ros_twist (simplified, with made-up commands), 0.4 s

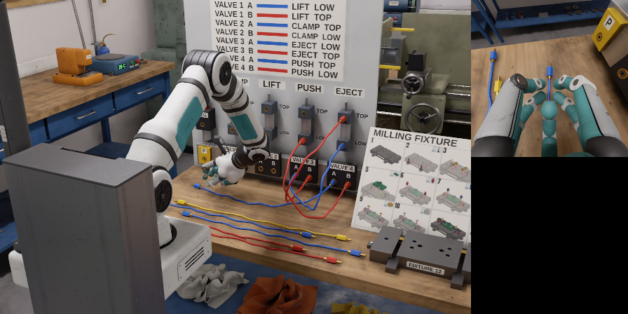R 683 205 48, 13 76 -64, 49 -61 -62, 24, tips 0 -24 146, 23 -7 147, 9 12 147, 12 -17 93, -14 -5 147. Base. Camera -719 -664 799, 81 45 -38, 47 -88 -3

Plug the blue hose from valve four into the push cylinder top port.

twist: {linear: {x: 0.002, y: 0.017, z: -0.008}, angular: {x: 0.00, y: 0.00, z: 0.00}}
gripper: {position: 0.024}
thumb: {thumb_x: 0.000, thumb_y: 0.000, thumb_z: 0.000}
index: {index_x: 0.000, index_y: 0.000, index_z: 0.000}
middle: {middle_x: 0.000, middle_y: 0.000, middle_z: 0.000}
ring: {ring_x: 0.000, ring_y: 0.000, ring_z: 0.000}
little: {little_x: 0.000, little_y: 0.000, little_z: 0.000}
cmd_vel: {linear: {x: 0.000, y: 0.000}, angular: {z: 0.000}}
